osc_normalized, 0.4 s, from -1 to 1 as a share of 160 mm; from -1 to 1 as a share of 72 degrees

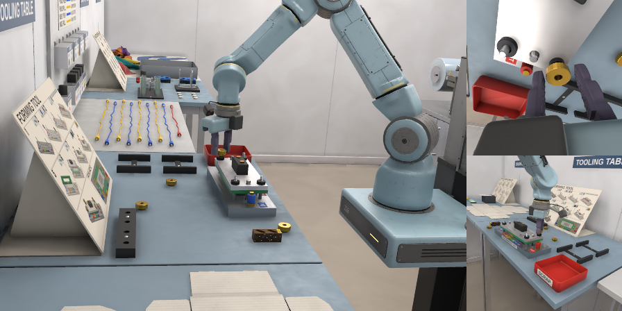R 503 -152 92, -1 0 -100, 79 61 0, 35. Base. Camera 748 1255 480, -18 -94 -27, -98 17 7

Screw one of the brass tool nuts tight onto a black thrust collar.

[0.023, -0.014, 0.003, 0.001, -0.002, 0.250, 0.04, 0.000, 0.000, 0.000]
